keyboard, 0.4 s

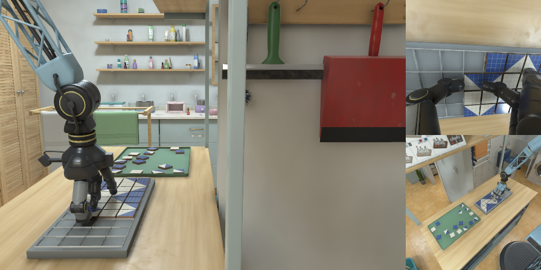R -274 333 786, 0 99 13, -2 -13 99, 32, tips 0 -30 158, 30 111 168, 0 26 161, -30 109 169. Camera 364, 0 18 98, 100 0 0

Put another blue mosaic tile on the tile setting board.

> a1 r9 z7 thumb 0 -2 0 index 0 13 -11 middle 0 3 0 ring 0 13 -10
